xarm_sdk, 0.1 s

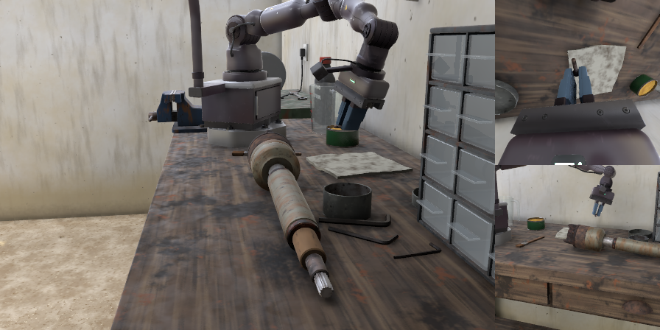R 387 -321 1003, -32 9 -94, -75 59 31, 9. Camera 626 -1290 1169, -42 87 -25, 90 43 -2
arm.set_servo_cartesian([387.0, -321.3, 1002.9, 161.8, -7.3, -125.9])
arm.set_gripper_position(81)

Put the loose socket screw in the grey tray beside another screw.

arm.set_servo_cartesian([412.1, -329.9, 1000.1, 170.6, -3.3, -140.2])
arm.set_gripper_position(4)
